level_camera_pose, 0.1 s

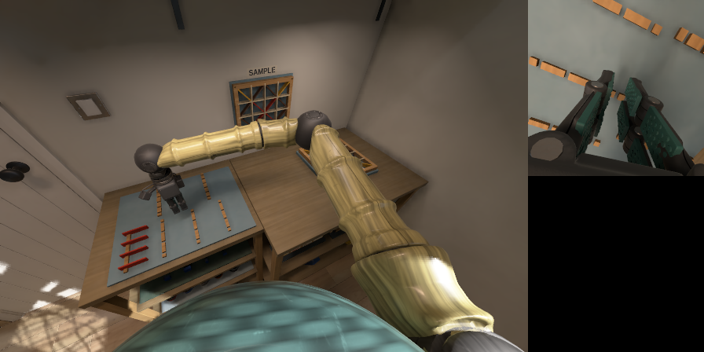R -328 557 403, 0 100 0, -54 0 84, 17. Base. Camera 1455, 0 70 71, 100 0 0
R418639351500600500446500584017 B500500500

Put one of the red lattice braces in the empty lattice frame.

R406640346500600500449500586017
